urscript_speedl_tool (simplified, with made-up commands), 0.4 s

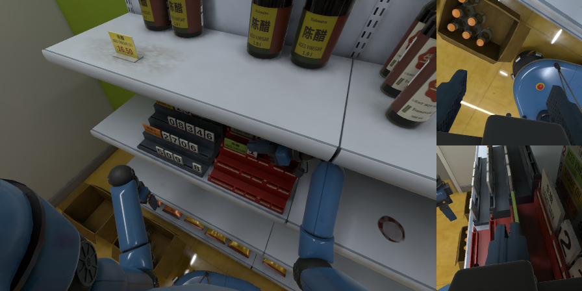R 109 484 393, -79 45 43, 46 -5 89, 4. L -307 771 320, 0 100 0, 99 0 -15, 94. Base. Head 13 51. Camera 1556, 0 77 63, 100 0 0

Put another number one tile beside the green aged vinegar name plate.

right: speedl(in_tool([-0.006, 0.015, -0.013, 0.00, 0.01, 0.00]), a=5)
right: rq_move(255)
left: speedl(in_tool([0.000, 0.000, 0.000, 0.00, 0.00, 0.00]), a=5)
left: rq_move(0)
set_base([0.000, 0.000, 0.000])
set_head([0.00, 0.00])
